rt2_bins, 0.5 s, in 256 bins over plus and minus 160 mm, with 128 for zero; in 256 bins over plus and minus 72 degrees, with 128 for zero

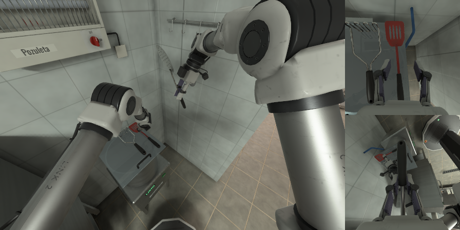R 614 -69 1314, -6 39 -92, -94 -32 -8, 18. L 708 158 991, 48 22 -85, 61 -78 14, 58. Camera 141 -6 1628, 73 -6 -68, -8 -100 0

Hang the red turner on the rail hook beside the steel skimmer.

0 141 85 161 91 97 159 255 126 127 125 129 128 130 101
